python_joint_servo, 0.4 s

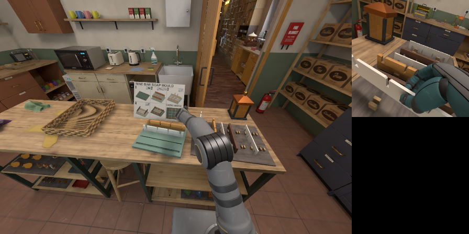R joints -25 39 -7 77 -46 65 145, 611 57 108, 50 -3 -87, -8 -100 0, 1, tips 14 34 103, 19 48 101, 4 47 100. Torso joints 523. Base. Head 5 39. Camera 25 166 646, 78 6 -63, 8 -100 0
arm.servo_j([-0.442, 0.678, -0.126, 1.338, -0.805, 1.127, 2.535])
arm.gripper.move(0.001)
arm.move_thumb(0.014, 0.034, 0.103)
arm.move_index(0.019, 0.048, 0.101)
arm.move_middle(0.004, 0.047, 0.100)
torso.move(0.523)
base.move(0.000, 0.000, 0.000)
head.move(0.080, 0.680)

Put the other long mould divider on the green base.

arm.servo_j([-0.438, 0.636, -0.123, 1.292, -0.785, 1.188, 2.466])
arm.gripper.move(0.000)
arm.move_thumb(0.014, 0.040, 0.101)
arm.move_index(0.018, 0.045, 0.100)
arm.move_middle(0.004, 0.046, 0.099)
head.move(0.077, 0.680)
